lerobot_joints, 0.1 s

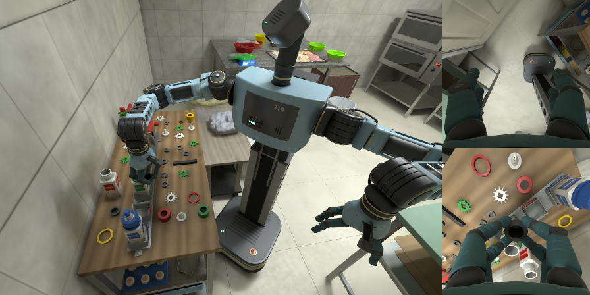R joints 62 59 -57 105 78 -101 36, 468 -280 1040, 0 0 -100, 100 10 0, 15, tips 19 -15 130, 19 16 130, -19 16 130, -19 -16 130. L joints 107 86 -89 124 -79 104 -50, 362 341 1140, 0 0 -100, 0 -100 0, 112, tips 19 66 131, 19 -66 131, -19 -66 131, -19 66 131. Torso joints 779. Base. Camera 733 192 1628, -64 -39 -66, -56 83 5
{"right_j1.pos": 62.2, "right_j2.pos": 58.5, "right_j3.pos": -57.2, "right_j4.pos": 104.9, "right_j5.pos": 78.4, "right_j6.pos": -101.4, "right_j7.pos": 35.5, "right_grip.pos": 13, "right_thumb_x.pos": 19.3, "right_thumb_y.pos": -15.4, "right_thumb_z.pos": 130.2, "right_index_x.pos": 18.6, "right_index_y.pos": 15.5, "right_index_z.pos": 130.5, "right_middle_x.pos": -18.6, "right_middle_y.pos": 15.6, "right_middle_z.pos": 130.2, "right_ring_x.pos": -18.6, "right_ring_y.pos": -15.7, "right_ring_z.pos": 130.0, "left_j1.pos": 106.6, "left_j2.pos": 85.9, "left_j3.pos": -88.7, "left_j4.pos": 124.3, "left_j5.pos": -78.7, "left_j6.pos": 104.0, "left_j7.pos": -50.2, "left_grip.pos": 100, "left_thumb_x.pos": 18.6, "left_thumb_y.pos": 66.1, "left_thumb_z.pos": 131.0, "left_index_x.pos": 18.6, "left_index_y.pos": -66.1, "left_index_z.pos": 131.0, "left_middle_x.pos": -18.6, "left_middle_y.pos": -66.1, "left_middle_z.pos": 131.0, "left_ring_x.pos": -18.6, "left_ring_y.pos": 66.1, "left_ring_z.pos": 131.0, "t1.pos": 779.3, "forward.pos": 0.0, "left.pos": 0.0, "turn_left.pos": 0.0}

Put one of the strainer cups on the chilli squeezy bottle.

{"right_j1.pos": 61.6, "right_j2.pos": 65.9, "right_j3.pos": -54.8, "right_j4.pos": 103.0, "right_j5.pos": 80.8, "right_j6.pos": -101.1, "right_j7.pos": 27.1, "right_grip.pos": 0, "right_thumb_x.pos": 18.7, "right_thumb_y.pos": -8.8, "right_thumb_z.pos": 128.0, "right_index_x.pos": 18.6, "right_index_y.pos": 3.7, "right_index_z.pos": 126.0, "right_middle_x.pos": -18.6, "right_middle_y.pos": 3.9, "right_middle_z.pos": 125.8, "right_ring_x.pos": -18.6, "right_ring_y.pos": -6.0, "right_ring_z.pos": 126.3, "left_j1.pos": 106.6, "left_j2.pos": 85.8, "left_j3.pos": -88.7, "left_j4.pos": 124.3, "left_j5.pos": -78.7, "left_j6.pos": 104.0, "left_j7.pos": -50.2, "left_grip.pos": 100, "left_thumb_x.pos": 18.6, "left_thumb_y.pos": 66.1, "left_thumb_z.pos": 131.0, "left_index_x.pos": 18.6, "left_index_y.pos": -66.1, "left_index_z.pos": 131.0, "left_middle_x.pos": -18.6, "left_middle_y.pos": -66.1, "left_middle_z.pos": 131.0, "left_ring_x.pos": -18.6, "left_ring_y.pos": 66.2, "left_ring_z.pos": 131.0, "t1.pos": 779.2, "forward.pos": 0.1, "left.pos": 0.0, "turn_left.pos": 0.0}
